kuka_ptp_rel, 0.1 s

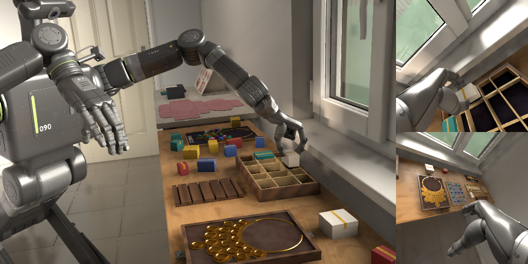R joints 103 40 -67 117 -112 101 -110, 486 -130 257, 0 0 -100, 100 0 0, 96, tips 15 -12 123, 21 106 124, 4 106 125, -13 107 122, -28 104 102. L joints -58 137 40 77 74 -55 88, 638 425 77, 0 1 -100, -71 -71 -1, 30, tips 15 -24 124, 24 -69 125, 7 -69 126, -10 -42 56, -22 -42 51. Torso joints 191. Base. Camera 1087 -566 466, -60 75 -28, 79 61 -8

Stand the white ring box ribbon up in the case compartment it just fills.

L: PTP_REL {A1 -0.16, A2 -0.01, A3 -0.07, A4 0.12, A5 -0.21, A6 0.13, A7 0.30}
L: GRIP(15.2)
